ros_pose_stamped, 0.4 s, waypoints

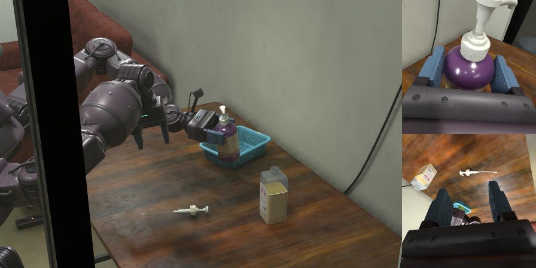R 700 130 360, 14 17 -97, -91 -36 -20, 56. L 798 440 250, 99 -11 -6, -12 -98 -15, 68. Camera 1289 -1254 1115, -28 85 -44, 95 31 -1
right_pose: {position: {x: 0.6996, y: 0.1297, z: 0.3604}, orientation: {x: -0.823, y: 0.557, z: -0.011, w: 0.112}}
right_gripper: {position: 0.0562}
left_pose: {position: {x: 0.7980, y: 0.4405, z: 0.2501}, orientation: {x: -0.721, y: 0.094, z: -0.686, w: 0.013}}
left_gripper: {position: 0.0684}

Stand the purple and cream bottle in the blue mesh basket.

right_pose: {position: {x: 0.6997, y: 0.1293, z: 0.3603}, orientation: {x: -0.823, y: 0.557, z: -0.011, w: 0.111}}
left_pose: {position: {x: 0.7972, y: 0.5876, z: 0.2473}, orientation: {x: -0.741, y: 0.089, z: -0.666, w: -0.010}}
left_gripper: {position: 0.0584}
